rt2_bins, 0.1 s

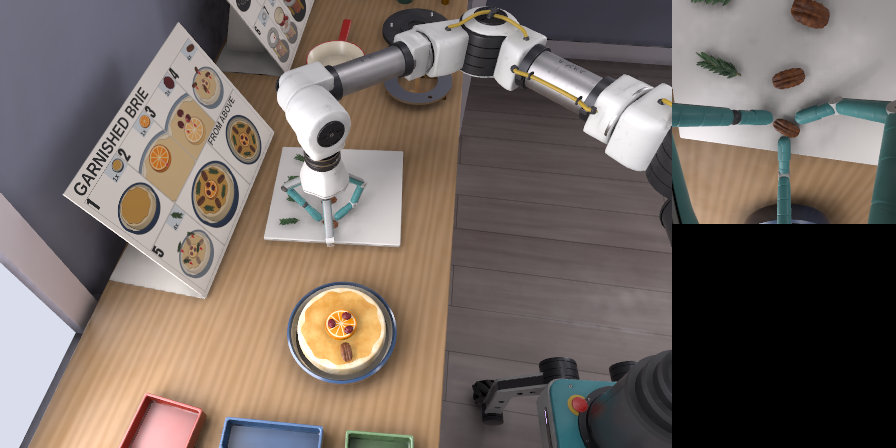R 646 -249 -12, 0 0 -100, -93 36 0, 29, tips 0 -20 167, 18 10 167, -18 11 167. Camera 548 341 841, 8 -58 -81, -100 -8 -5

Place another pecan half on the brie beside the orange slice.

0 128 128 128 128 128 128 225 128 129 128 127 127 128 129 128 128
